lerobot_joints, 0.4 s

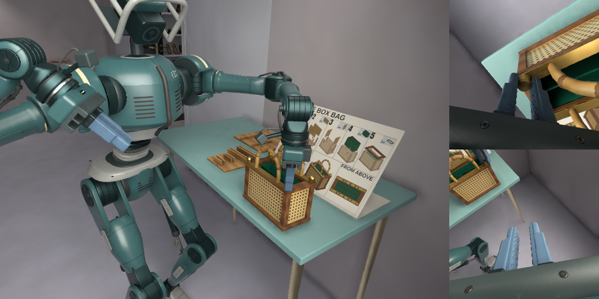R joints 6 77 34 132 -71 83 0, 353 -276 1118, 50 50 -71, 71 -70 1, 17. L joints 90 21 -89 77 -91 92 -97, 531 87 934, 0 1 -100, -46 89 0, 18. Torso joints 359. Base. Camera 809 -547 1321, -57 72 -40, 78 63 2
{"right_j1.pos": 6.0, "right_j2.pos": 77.3, "right_j3.pos": 33.8, "right_j4.pos": 132.5, "right_j5.pos": -71.4, "right_j6.pos": 82.9, "right_j7.pos": -0.1, "right_grip.pos": 15, "left_j1.pos": 90.1, "left_j2.pos": 21.4, "left_j3.pos": -88.5, "left_j4.pos": 77.4, "left_j5.pos": -90.7, "left_j6.pos": 91.6, "left_j7.pos": -96.8, "left_grip.pos": 16, "t1.pos": 358.5, "forward.pos": 0.0, "left.pos": 0.0, "turn_left.pos": 0.0}

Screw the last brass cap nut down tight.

{"right_j1.pos": 6.0, "right_j2.pos": 77.3, "right_j3.pos": 33.8, "right_j4.pos": 132.5, "right_j5.pos": -71.4, "right_j6.pos": 82.9, "right_j7.pos": -0.1, "right_grip.pos": 15, "left_j1.pos": 90.1, "left_j2.pos": 21.4, "left_j3.pos": -88.5, "left_j4.pos": 77.4, "left_j5.pos": -90.7, "left_j6.pos": 91.6, "left_j7.pos": -96.8, "left_grip.pos": 30, "t1.pos": 358.5, "forward.pos": 0.1, "left.pos": -0.1, "turn_left.pos": 0.0}
